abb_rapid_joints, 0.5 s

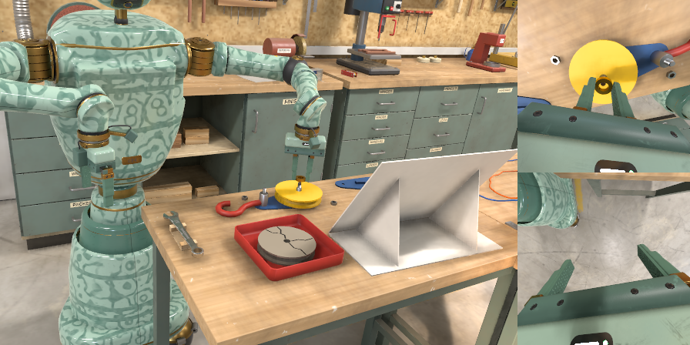R joints 104 45 -101 124 117 -97 10, 410 -167 109, 0 0 -100, 99 16 0, 110. L joints 88 71 -86 103 115 -100 28, 468 396 81, 0 0 -100, -58 -81 0, 28. Torso joints 274. Base. Camera 1438 -412 622, -76 52 -40, 53 84 8
T_ROB_R: MoveAbsJ [104.0,44.5,-101.5,123.5,117.0,-97.5,9.6], vmax, fine, tool0;
T_ROB_R: g_MoveTo 110.0;
T_ROB_L: MoveAbsJ [87.6,70.6,-85.9,103.3,115.0,-100.5,28.2], vmax, fine, tool0;
T_ROB_L: g_MoveTo 28.1;
Set_torso [274.3];
Set_base [0.0,0.0,0.0];

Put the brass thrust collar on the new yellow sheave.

T_ROB_L: MoveAbsJ [84.0,70.5,-86.3,102.6,111.1,-95.8,25.8], vmax, fine, tool0;
T_ROB_L: g_MoveTo 0.0;
